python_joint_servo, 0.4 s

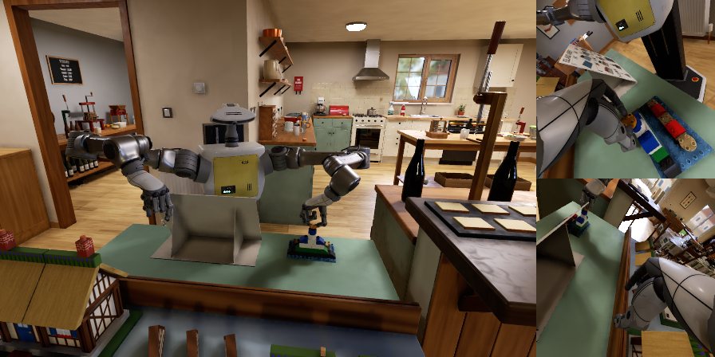R joints 126 112 -107 133 115 -58 -2, 463 -358 259, -2 -1 -100, 71 70 -2, 34, tips 13 16 134, 16 86 135, 7 47 80, -11 43 71. L joints 77 67 -61 111 132 -81 -68, 514 189 138, -1 1 -100, 62 79 0, 13, tips 16 -30 122, 18 -69 124, 7 -49 68, -11 -47 60. Torso joints 544. Base. Camera 1336 -342 637, -88 37 -30, 38 92 0
right.servo_j([2.200, 1.950, -1.864, 2.329, 2.012, -1.016, -0.027])
right.gripper.move(0.034)
right.move_thumb(0.013, 0.016, 0.134)
right.move_index(0.016, 0.086, 0.135)
right.move_middle(0.007, 0.047, 0.080)
right.move_ring(-0.011, 0.043, 0.071)
left.servo_j([1.344, 1.172, -1.072, 1.938, 2.299, -1.422, -1.192])
left.gripper.move(0.013)
left.move_thumb(0.016, -0.030, 0.122)
left.move_index(0.018, -0.069, 0.124)
left.move_middle(0.007, -0.049, 0.068)
left.move_ring(-0.011, -0.047, 0.060)
torso.move(0.544)
base.move(0.000, 0.000, 0.000)

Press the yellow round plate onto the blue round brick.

right.servo_j([2.201, 1.950, -1.863, 2.330, 2.012, -1.017, -0.026])
right.move_index(0.016, 0.086, 0.136)
left.servo_j([1.360, 1.153, -1.106, 1.901, 2.315, -1.419, -1.031])
left.gripper.move(0.000)
left.move_thumb(0.017, -0.040, 0.119)
left.move_index(0.020, -0.058, 0.119)
